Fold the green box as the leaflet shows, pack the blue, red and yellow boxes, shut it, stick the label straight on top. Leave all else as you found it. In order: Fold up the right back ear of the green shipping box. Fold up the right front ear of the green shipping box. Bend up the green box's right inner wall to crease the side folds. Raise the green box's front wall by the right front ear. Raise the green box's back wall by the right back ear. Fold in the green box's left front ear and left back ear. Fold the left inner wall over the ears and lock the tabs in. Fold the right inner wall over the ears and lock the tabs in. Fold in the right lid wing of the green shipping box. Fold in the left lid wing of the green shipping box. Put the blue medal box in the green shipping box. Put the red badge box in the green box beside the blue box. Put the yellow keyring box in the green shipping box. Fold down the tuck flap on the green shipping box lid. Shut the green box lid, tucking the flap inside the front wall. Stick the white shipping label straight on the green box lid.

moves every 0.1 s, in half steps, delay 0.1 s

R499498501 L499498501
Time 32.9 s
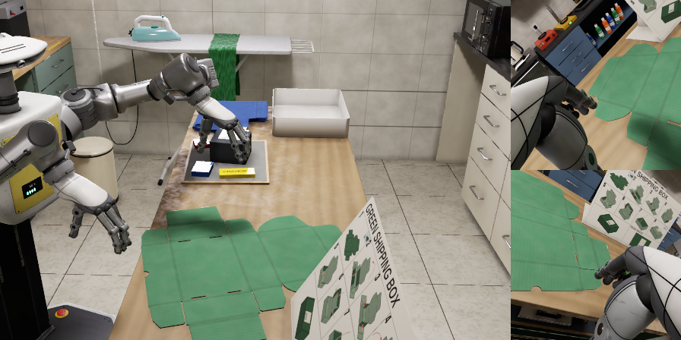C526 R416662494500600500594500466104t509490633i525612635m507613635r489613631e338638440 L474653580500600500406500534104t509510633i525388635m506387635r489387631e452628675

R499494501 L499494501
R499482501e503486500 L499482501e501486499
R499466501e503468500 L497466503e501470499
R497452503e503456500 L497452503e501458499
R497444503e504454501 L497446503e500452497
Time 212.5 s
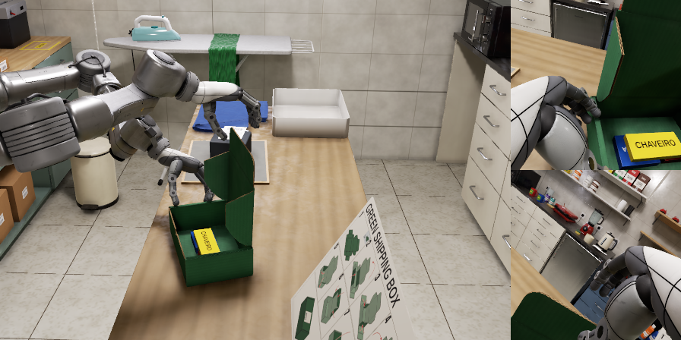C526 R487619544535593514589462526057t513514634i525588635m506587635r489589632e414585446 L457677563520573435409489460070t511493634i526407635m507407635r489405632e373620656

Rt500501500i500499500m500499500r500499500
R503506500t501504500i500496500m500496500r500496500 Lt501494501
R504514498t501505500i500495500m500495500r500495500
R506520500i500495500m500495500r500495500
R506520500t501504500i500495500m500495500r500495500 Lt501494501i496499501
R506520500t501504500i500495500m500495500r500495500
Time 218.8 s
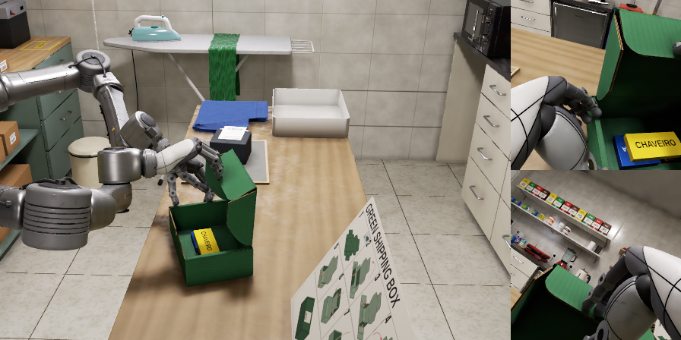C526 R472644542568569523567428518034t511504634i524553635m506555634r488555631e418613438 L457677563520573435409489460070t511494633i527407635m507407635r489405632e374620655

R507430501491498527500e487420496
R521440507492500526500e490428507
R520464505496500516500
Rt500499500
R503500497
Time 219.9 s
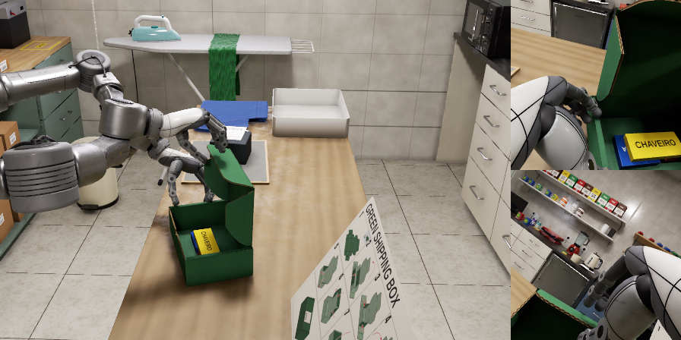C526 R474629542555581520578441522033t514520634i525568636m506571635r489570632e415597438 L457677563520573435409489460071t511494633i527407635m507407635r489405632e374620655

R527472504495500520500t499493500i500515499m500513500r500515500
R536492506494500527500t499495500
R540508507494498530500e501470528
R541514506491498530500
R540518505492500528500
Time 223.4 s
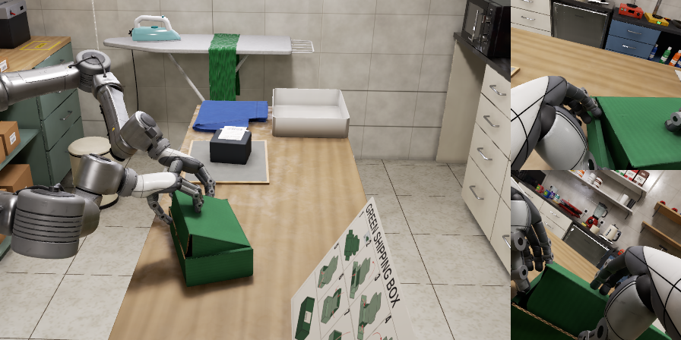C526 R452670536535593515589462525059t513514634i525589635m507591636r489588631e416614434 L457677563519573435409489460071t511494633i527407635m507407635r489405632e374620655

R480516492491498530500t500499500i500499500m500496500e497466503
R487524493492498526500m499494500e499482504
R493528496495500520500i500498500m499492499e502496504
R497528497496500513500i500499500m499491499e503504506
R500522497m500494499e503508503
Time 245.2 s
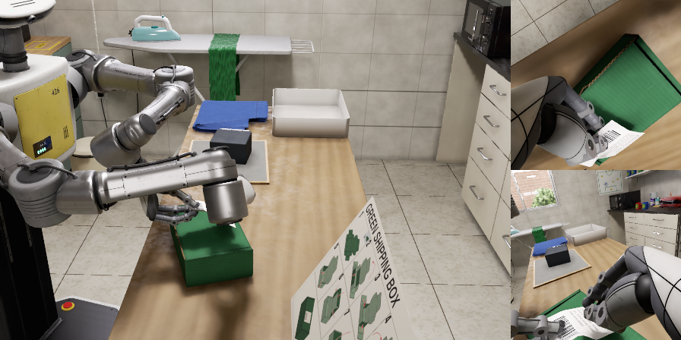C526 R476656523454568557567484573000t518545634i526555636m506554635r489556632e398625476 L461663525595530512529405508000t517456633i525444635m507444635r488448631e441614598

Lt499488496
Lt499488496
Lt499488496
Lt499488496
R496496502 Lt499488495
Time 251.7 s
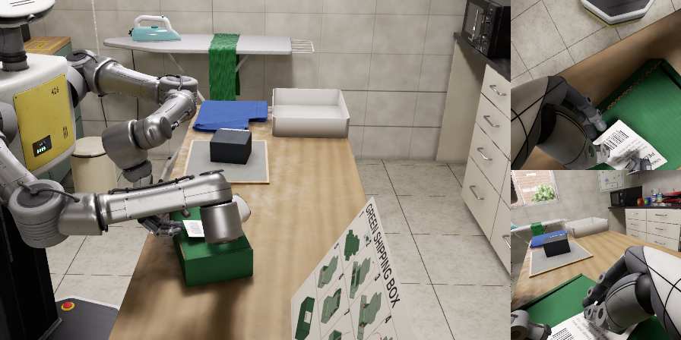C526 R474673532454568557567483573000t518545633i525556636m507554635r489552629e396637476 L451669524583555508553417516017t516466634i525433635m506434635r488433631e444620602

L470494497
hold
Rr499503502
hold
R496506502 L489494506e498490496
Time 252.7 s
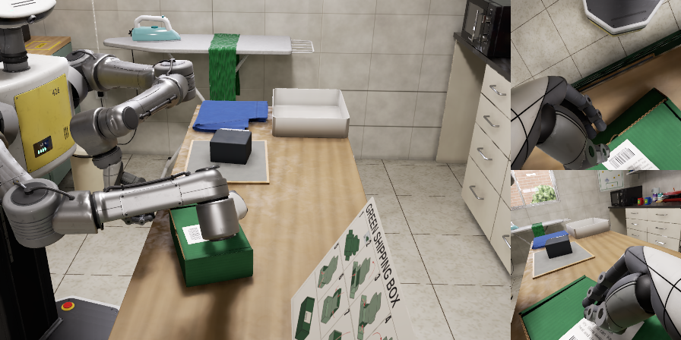C526 R470669530454568557567484573000t518545633i525556636m507554635r488555631e392634472 L435661531584554507553417516016t516466634i525433635m506434635r488433631e443605602

R463508492 L457462553e508462524
R483518495 L481482532
R497520500 L496494513
R500518503
R497514503
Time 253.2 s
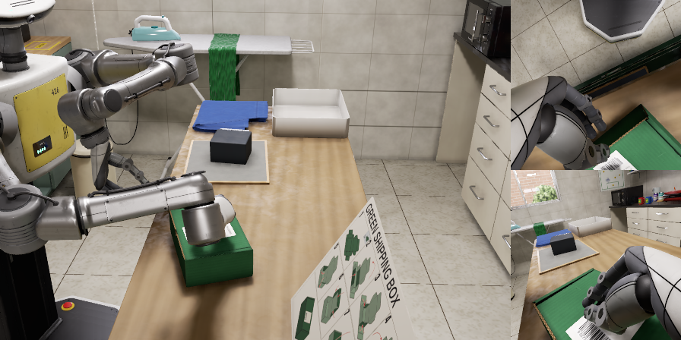C526 R465673529454568557567484573000t518545633i525556636m507554635r489554631e388636469 L429656538583555508553417516016t516466634i525433635m506434635r488433631e444600606

hold
R499504501 L499500501
R499494501
R492482500
R476472496
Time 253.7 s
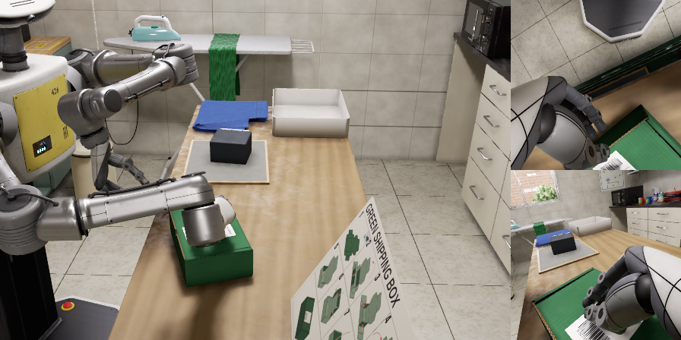C526 R465672529454568557567484573000t518545633i525556636m507554635r488555631e387635468 L429657538583555508553417516016t516466634i525433635m506434635r488433631e444600606

R460474493
R454492490
R462510491
R482518496
R496518502
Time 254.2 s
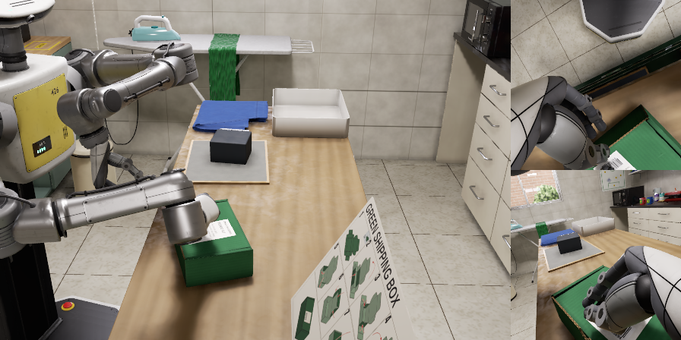C526 R456671526454568557567484573000t518545633i525556636m507554635r488555631e379635463 L429656538583555508553417516016t516466634i525433635m506434635r488433631e444600606

R500518503i499497499
R497514503e509506505
Re507500504
R497502503
R497492503
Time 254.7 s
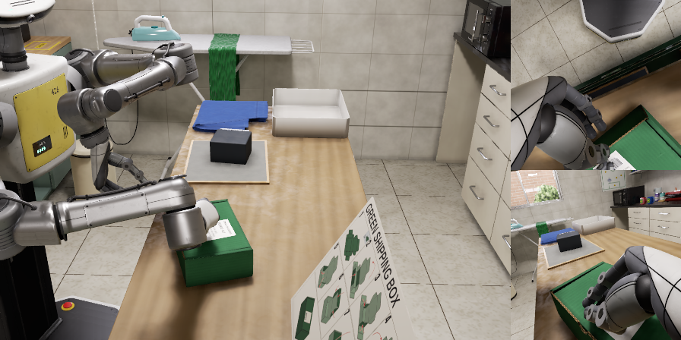C526 R456673527454568557567484573000t518545633i525556636m507554635r489555631e380635463 L429656538583555508553417516016t516466634i525433635m506434635r488433631e444600606

R497472500
R498440493
R495424479
R493432455e497466494
R493446432e494472494
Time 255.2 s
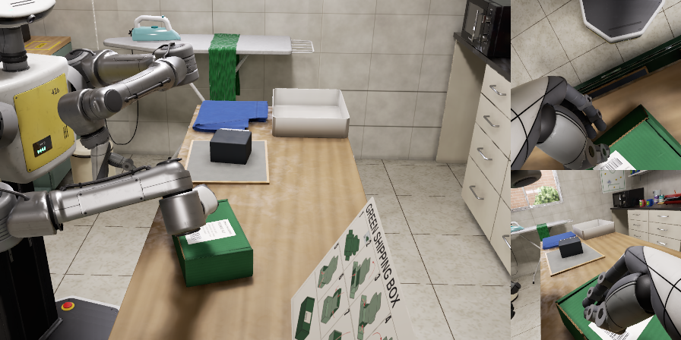C526 R456660521454568557567484573000t518545633i525556636m507554635r488555631e378629462 L429656538583555508553417516016t516466634i525433635m506434635r488433631e444600606

R494452422e496474496
R492456424
R492454427
R493460438
R495478468
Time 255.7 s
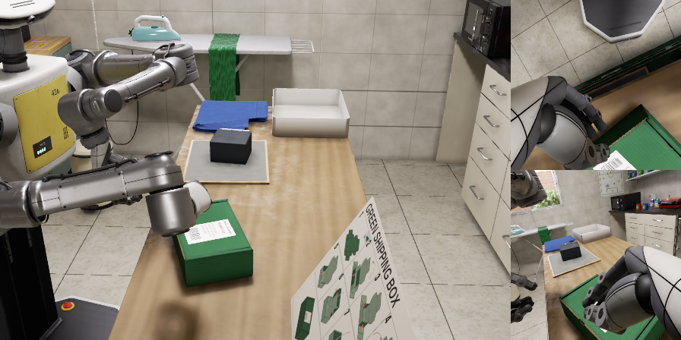C526 R454649501454568558567484572000t518545633i525556636m507554635r488555631e376623460 L429656538583555508553417516016t516466634i525433635m506434635r488433631e444600606

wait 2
R499498504
hold
R499498504
R499498507 L494498503
hold
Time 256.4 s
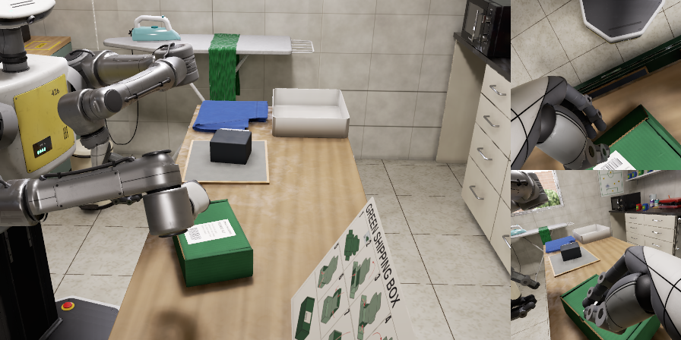C526 R454648500454568557567484573000t518545633i525556636m507554635r488555631e376623460 L429656538583555508553417516016t516466634i525433635m506434635r488433631e444600606

L497498503
hold
Ri500498499
R497496500t500501500i500499500m500501500r500502501 L499496504t499503500i500497500m500496500r500496500
R491494492t498490501i502511501m500513501r500511502 L495494509t499507500i500493500m500492500r500492500e500488503
R485492483t496474501i501526501m500526503r500522501 L490490513t498510500i500490501m500489500r500490500e497478503
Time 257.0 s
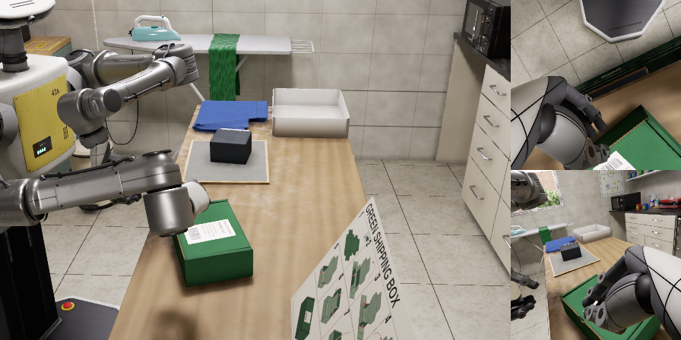C526 R454648499454568557567484573000t517544634i526557636m507557635r488558632e376622460 L429656538583555508553417516022t515469634i525430635m506430635r488429631e444599606

R483490481t495469500i501529501m500528501r500526500 L490488516t498511500i500489501m500489500r500489500e497476506
R483490481i499523499m499517499r500524499 L492488514t498511500i500489500m500489500r500489500e499482507
R484490482i498511498m500512498r500514499 L492488514t498511500i500489500m500489500r500489500e500488506
R484492482 L492488514t498511500i500489500m500489500r500489500e500490506
R485492481t500499500m500505500 L492488514t498510500i500490500m500490500r500490500e500496503
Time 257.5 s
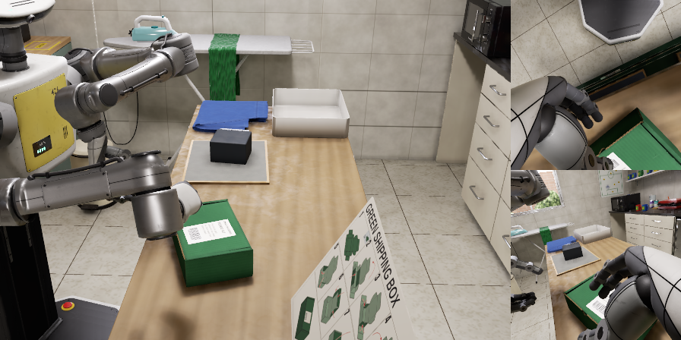C526 R450646493454568557567484573058t512513634i525588635m507587635r488589632e372621459 L427653542583555508553417516057t513485634i525412636m506412635r488412631e444593608

R484492479 L492488514m500494500
R483492481 L492488514
R484492482 L492488514
R484490482 L490488516
R484490482 L490488516
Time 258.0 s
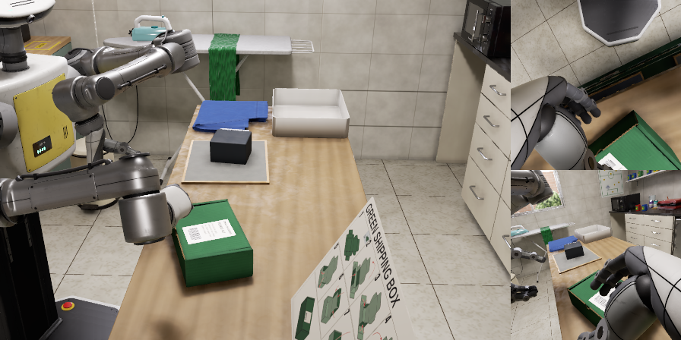C526 R446644487454568557567484573060t512513634i525589635m506589635r488589632e370620457 L425650545583555508553417516069t512492634i525406635m506407635r488406631e444592610

R484492482 L492488514
R487492485 L492490512
R493494493
hold
hold
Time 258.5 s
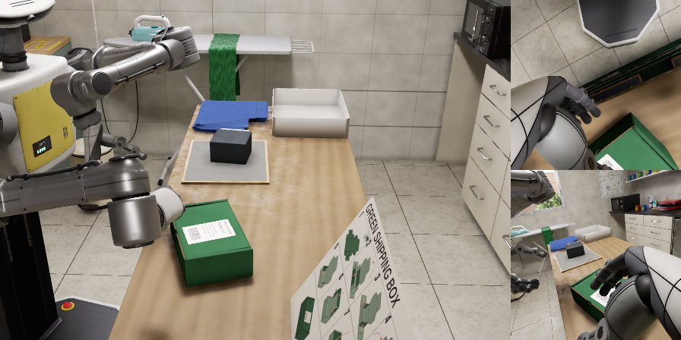C526 R443643484454568557567484573060t512513634i525589635m506589635r488589632e368619457 L424649547583555508553417516069t512492634i525406635m506407635r488406631e444590610

R497498503
hold
hold
hold
hold
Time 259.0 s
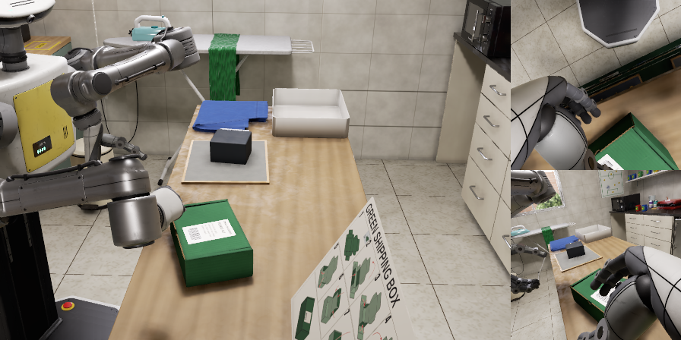C526 R443643484454568557567484573060t512513634i525589635m506589635r488589632e368619457 L424649547583555508553417516069t512492634i525406635m506407635r488406631e444590610

hold
hold
hold
hold
hold
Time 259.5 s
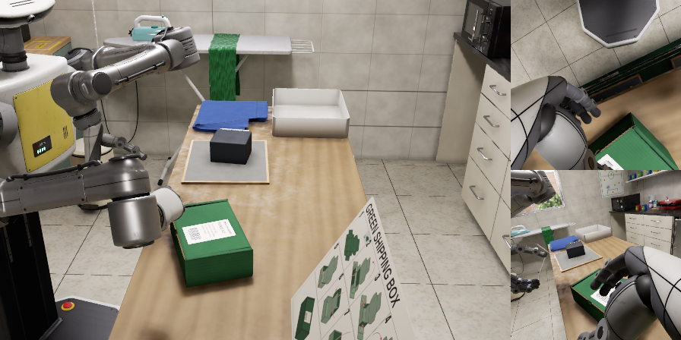C526 R443643484454568557567484573060t512513634i525589635m506589635r488589632e368619457 L424649547583555508553417516069t512492634i525406635m506407635r488406631e444590610

done
